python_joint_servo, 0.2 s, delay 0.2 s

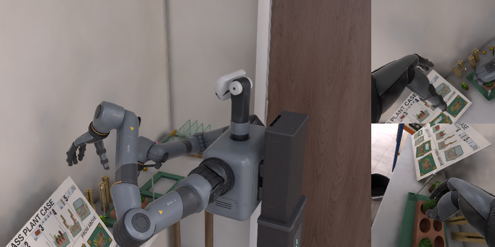R joints 56 26 -58 118 53 -74 22, 436 145 86, 0 0 -100, 35 94 0, 26, tips 17 25 123, 26 69 124, 6 68 124, -14 43 56. L joints 24 85 20 133 88 -99 48, 449 300 332, 0 0 -100, -100 0 0, 96, tips 17 13 122, 29 -106 123, 6 -107 125, -18 -107 121. Torso joints 575. Camera -452 1290 1015, 44 -81 -39, -88 -47 -3
right.servo_j([0.984, 0.460, -1.015, 2.055, 0.933, -1.287, 0.380])
right.gripper.move(0.026)
right.move_thumb(0.017, 0.025, 0.123)
right.move_index(0.026, 0.069, 0.124)
right.move_middle(0.006, 0.068, 0.124)
right.move_ring(-0.014, 0.043, 0.056)
left.servo_j([0.420, 1.486, 0.349, 2.327, 1.543, -1.736, 0.840])
left.gripper.move(0.096)
left.move_thumb(0.017, 0.013, 0.122)
left.move_index(0.029, -0.106, 0.123)
left.move_middle(0.006, -0.107, 0.125)
left.move_ring(-0.018, -0.107, 0.121)
torso.move(0.575)

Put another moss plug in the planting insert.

right.servo_j([0.969, 0.464, -1.027, 2.053, 0.917, -1.272, 0.374])
right.gripper.move(0.012)
right.move_thumb(0.017, 0.032, 0.122)
right.move_index(0.026, 0.066, 0.124)
right.move_middle(0.006, 0.065, 0.123)
right.move_ring(-0.013, 0.043, 0.056)
